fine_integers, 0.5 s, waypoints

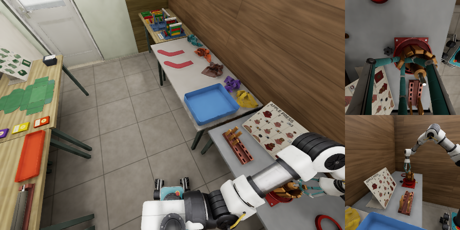R 107 -786 183, 0 0 -100, 17 98 0, 6, tips 0 -14 199, 5 4 198, -5 4 197. Base. Camera 115 -14 1048, 52 -1 -85, -3 -100 -1
10683,-78636,18303,2739,31294,10,558,0,-1427,19911,500,418,19761,-537,413,19739,0,0,0

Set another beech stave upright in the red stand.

10711,-78502,16945,2733,31287,7,482,0,661,19120,78,-1081,19268,-138,-986,19336,3,-8,1
